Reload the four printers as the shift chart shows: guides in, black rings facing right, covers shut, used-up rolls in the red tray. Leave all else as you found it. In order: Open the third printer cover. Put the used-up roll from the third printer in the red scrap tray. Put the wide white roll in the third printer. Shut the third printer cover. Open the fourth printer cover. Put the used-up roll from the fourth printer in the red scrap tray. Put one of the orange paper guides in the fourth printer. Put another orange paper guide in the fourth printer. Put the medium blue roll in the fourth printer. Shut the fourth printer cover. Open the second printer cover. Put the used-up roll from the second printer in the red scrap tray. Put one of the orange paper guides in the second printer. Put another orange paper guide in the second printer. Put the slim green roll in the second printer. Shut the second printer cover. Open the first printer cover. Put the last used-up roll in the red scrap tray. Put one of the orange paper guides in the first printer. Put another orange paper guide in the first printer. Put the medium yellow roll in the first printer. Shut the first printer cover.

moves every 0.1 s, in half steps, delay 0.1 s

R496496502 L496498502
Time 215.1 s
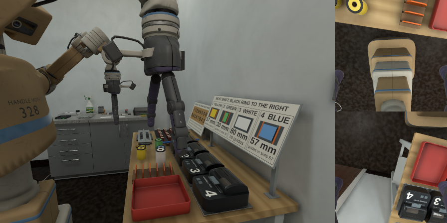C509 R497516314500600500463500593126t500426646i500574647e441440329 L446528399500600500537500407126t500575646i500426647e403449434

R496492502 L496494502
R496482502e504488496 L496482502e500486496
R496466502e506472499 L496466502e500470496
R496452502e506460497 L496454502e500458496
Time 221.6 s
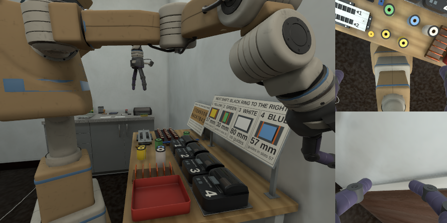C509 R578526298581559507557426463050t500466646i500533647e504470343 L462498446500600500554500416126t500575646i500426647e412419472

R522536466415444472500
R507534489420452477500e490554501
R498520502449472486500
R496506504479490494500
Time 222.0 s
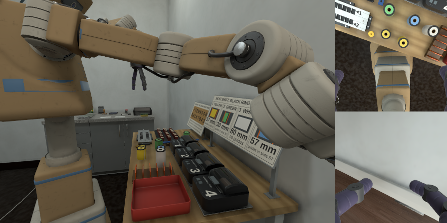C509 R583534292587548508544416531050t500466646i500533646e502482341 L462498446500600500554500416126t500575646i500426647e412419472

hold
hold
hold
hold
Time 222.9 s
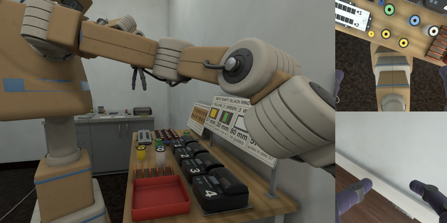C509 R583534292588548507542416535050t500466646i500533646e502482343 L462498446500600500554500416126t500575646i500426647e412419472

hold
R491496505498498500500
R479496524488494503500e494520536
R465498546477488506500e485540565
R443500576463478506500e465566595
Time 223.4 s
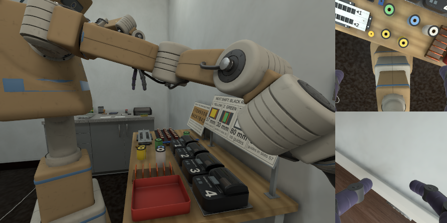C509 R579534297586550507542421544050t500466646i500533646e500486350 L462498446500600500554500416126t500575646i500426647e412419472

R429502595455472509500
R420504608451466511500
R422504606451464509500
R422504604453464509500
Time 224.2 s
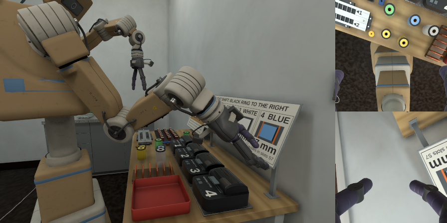C509 R549537339574567506517474595050t500466646i500533646e457531358 L462498446500600500554500416126t500575646i500426647e412419471

R442526622477468522500
R444534623481472526500
R446538623483474528500
R449538619485474528500
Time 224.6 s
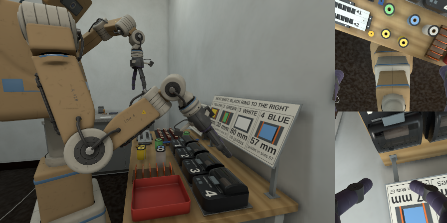C509 R538546363559580506501491600050t500466646i500533646e458530327 L462498446500600500554500416126t500575646i500426647e412420472

R453534618489474527500
R453540616489476527500
R456548608491476525500
R467550581494482519500
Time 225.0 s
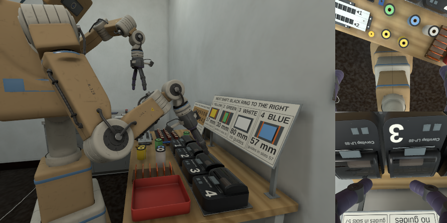C509 R530554384545589506488499599050t500466646i500533646e464529333 L462498446500600500554500416126t500575646i500426647e412419472

R478546550496488514500
R489526523
hold
R496498500500498500500
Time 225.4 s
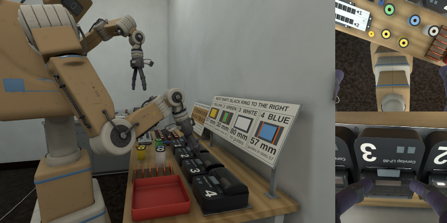C509 R526562393537593507481500598050t500466646i500533646e462530344 L462498446500600500554500416126t500575646i500426647e412419471

hold
hold
hold
Re514492502
Re524488499
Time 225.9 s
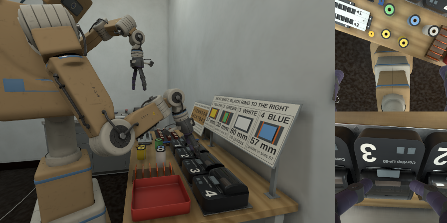C509 R526562393536593507480500598050t500466646i500533646e463530344 L462498446500600500554500416126t500575646i500426647e412419472

Re528486501
Re530484503
Re532480506
Re534480506
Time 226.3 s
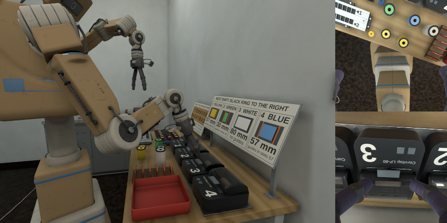C509 R526562393537593508480500598050t500466646i500533646e467527343 L462498446500600500554500416126t500575646i500426647e412419472

Re533478508
Re527482507
hold
hold
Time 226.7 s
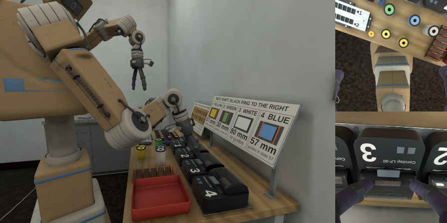C509 R526562393537593507480500598050t500466646i500533646e474523343 L462498446500600500554500416126t500575646i500426647e412419472

hold
R494500499500500496500t500509500i500491500
R492506499501500490500t500511500i500488500
R490510497504500484500t500511500i500488500e464524494
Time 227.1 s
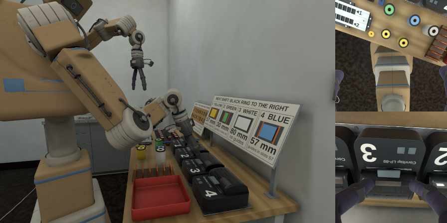C509 R526563393538592508480500598043t500470646i500530647e474523343 L462498446500600500554500416126t500575646i500426647e412419472

R490510497504502480500t500505500i500496500e453528491
R488510497504502478500t500507498i500489497e445530492
R490510499504500478500t500504500i500496500e438530493
R490512499505500476500t500502500i500498500e432530493
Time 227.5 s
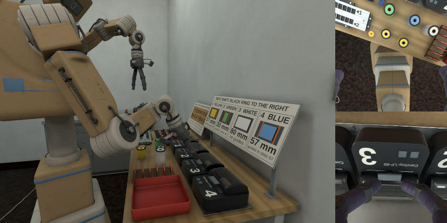C509 R525566392552585510481500598019t500481645i500517645e462530340 L462498446500600500554500416126t500575646i500426647e412419472

R490510499505502476500t500509498i500487496e432528494
R490510497504502480500t500501501i500499501e438522499
R490508497504500486500t500507498i500489496e448516500
R492504499t500496502i500506503e468508498
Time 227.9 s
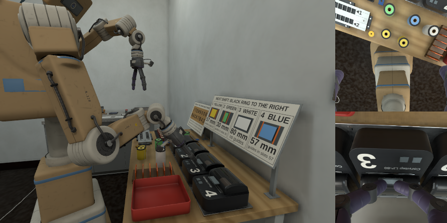C509 R524569392562578512481500598010t500485645i500512645e450535339 L462498446500600500554500416126t500575646i500426647e412420471

R494498499500500496500e488502501
R496496502
Ri500503501
hold
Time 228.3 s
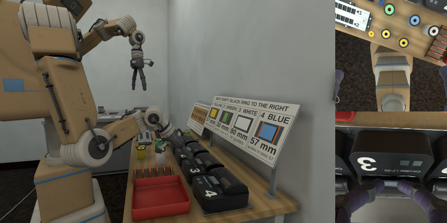C509 R524569392563577512481500598017t500483646i500516647e449535339 L462499446500600500554500416126t500575646i500426647e412420471

R498496502e531488473
Re556476450
Re563470443
Re552470449
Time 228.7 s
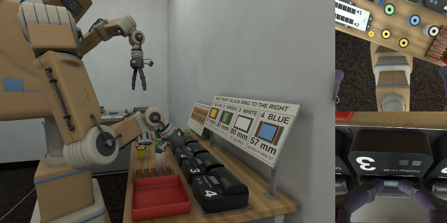C509 R524569392563576512482500598018t500482646i500517647e454532334 L462498446500600500554500416126t500575646i500426647e412419471

Re541470456
R494494501e530474463
Re521478470
Re515482475
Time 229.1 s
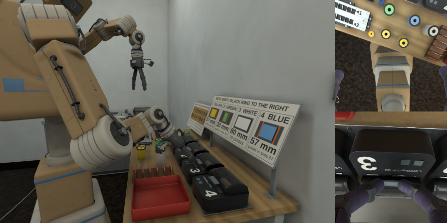C509 R524569391564576511482500598018t500482646i500517647e467524322 L462498446500600500554500416126t500575646i500426647e412419472

Re512486481
Re511488487
Re511490493
Re512490497
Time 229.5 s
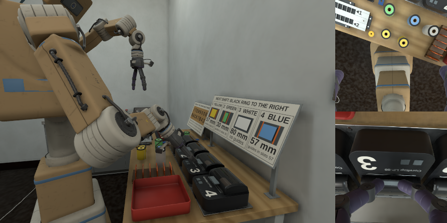C509 R524569391564576512482500598018t500482646i500517647e471519319 L462498446500600500554500416126t500575646i500426647e412419472

Re514490502
Re515490508
Re521488512
Re519490512
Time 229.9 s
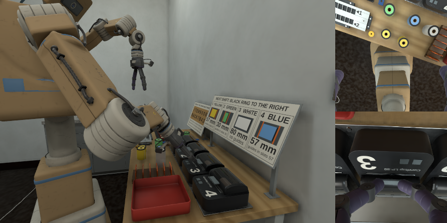C509 R524568392564576512482500598018t500482646i500517647e476516319 L462498446500600500554500416126t500575646i500426647e412419472

hold
hold
hold
Re505498507
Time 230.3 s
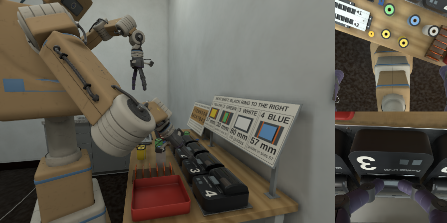C509 R524569392563576512481500598018t500482646i500517647e477515320 L462498446500600500554500416126t500575646i500426647e412419472

Re519488512
Re530478517
Re534472522
Re536468524
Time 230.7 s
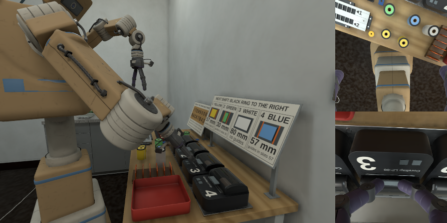C509 R524569392564576512481500598018t500482646i500517647e483511322 L462498446500600500554500416126t500575646i500426647e412419472

R496498500e539464526
Re539460528
R498498500e539456530
Re540450535
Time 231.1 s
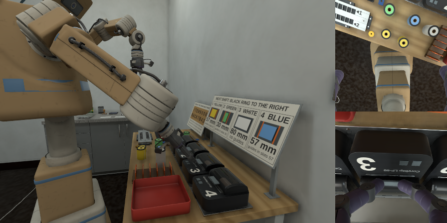C509 R524569392564576513481499598018t500482646i500517647e491503327 L462498446500600500554500416126t500575646i500426647e412419472

Re538448536
Re536446540
Re533442544
Re529440547
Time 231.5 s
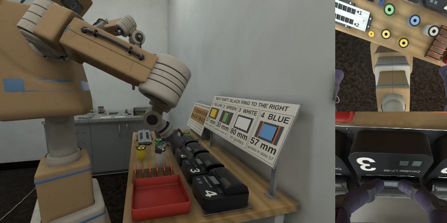C509 R524569392564576513481499598018t500482646i500517647e498492335 L462498446500600500554500416126t500575646i500426647e412420472

Re522450541
hold
hold
R496498500
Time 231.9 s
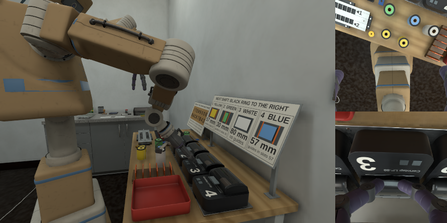C509 R524569392563576512481499598018t500482646i500517647e501485340 L462498446500600500554500416126t500575646i500426647e412419472

hold
hold
R500504502498500500500
R504514500
R506518501
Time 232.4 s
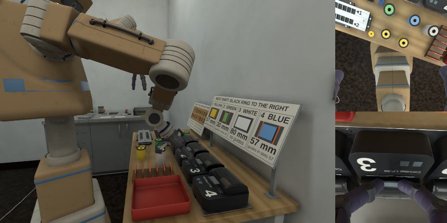C509 R524570392563577512481500598018t500482646i500517647e501486340 L462498446500600500554500416126t500575646i500426647e412419472

R510516501
R508508503
hold
hold
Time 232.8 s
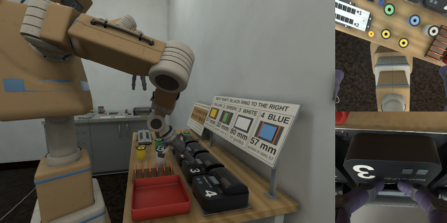C509 R526573392563576512481501598017t500482646i500516647e501486340 L462498446500600500554500416126t500575646i500426647e412419472

Ri500501500
hold
R502478502
R508456503500498502500i500501500
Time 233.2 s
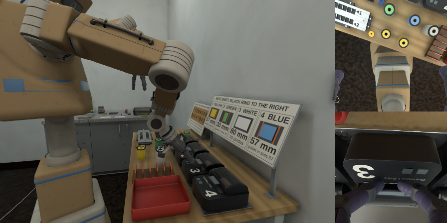C509 R526572392563577512481500598018t500482646i500517647e501486340 L462499446500600500554500416126t500575646i500426647e412420472

R521438506e509464493
R537430510500500500500e510456499
R551436512
R559444513
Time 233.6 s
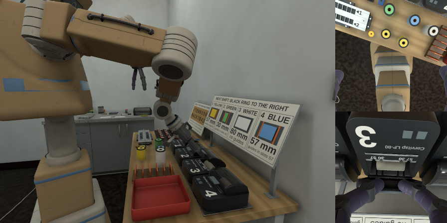C509 R534560394563577512481500598018t500482646i500517647e503478338 L462499446500600500554500416126t500575646i500426647e412419472

R567454513
R571464514t500497500i500503500
R571478514t500494500i500505500
R563492513t500493500
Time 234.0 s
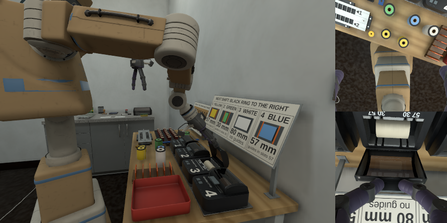C509 R547553396562577512481500598020t500481646i500518647e503474338 L462498446500600500554500416126t500575646i500426647e412419472

R549498511
R533500508t500499500
R516500504t500501500
hold
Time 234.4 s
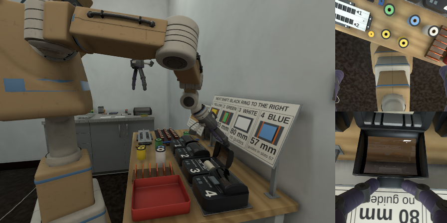C509 R557554398562577512481500598029t500476646i500522647e503474341 L462498446500600500554500416126t500575646i500426647e412419472

Rt500501500
hold
Rt500497500i500504500
R492488499t500484500i500516500
R488478499500500498500e502486498
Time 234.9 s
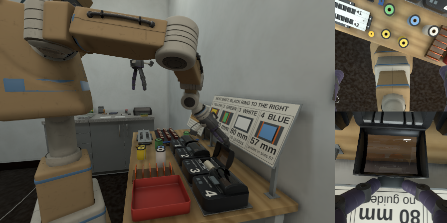C509 R557554398563577512481500598032t500476646i500524647e503474340 L462498446500600500554500416126t500575646i500426647e412419472

R470480495500500502500
R451492492499500510500t500496500
R443514492498502516500
R447538490496502518500
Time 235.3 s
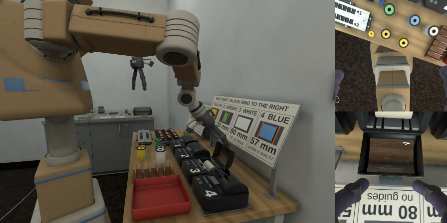C509 R551552397560579512481499598059t500462646i500537647e503472339 L462498446500600500554500416126t500575646i500426647e412419472

R456556493496500520500
R468562494496500522500
R476562497495500524500
R484554498496500520500
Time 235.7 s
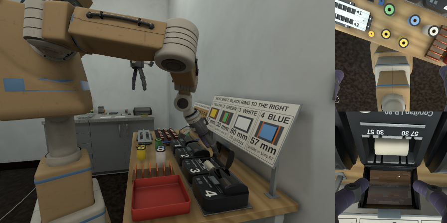C509 R543564395548587509482500598060t500461646i500538647e503477341 L462498446500600500554500416126t500575646i500426647e412419472

R490536499496500514500
hold
hold
hold
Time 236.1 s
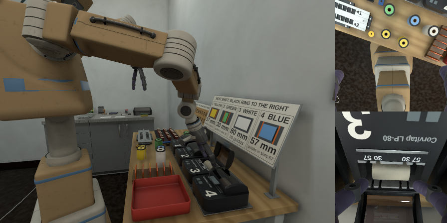C509 R541571395540591507482500598060t500461646i500538647e502480343 L462498446500600500554500416126t500575646i500426647e412419472

R500514500
R504532500500498500500t500505500i500495500
R502530500
R500512500t500505500i500495500
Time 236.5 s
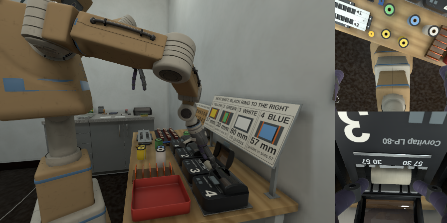C509 R542575395540591508481500598059t500462646i500537647e502482344 L462498446500600500554500416126t500575646i500426647e412419472

Rt500502500
Rt500508498i500491498
Rt500513497i500483496
Rt500515497i500481496
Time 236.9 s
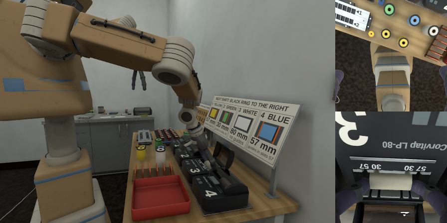C509 R542576395540591508481500598052t500465646i500533646e502483344 L462498446500600500554500416126t500575646i500426647e412419472

R496498500t500515497i500480496
Re501496506
hold
hold
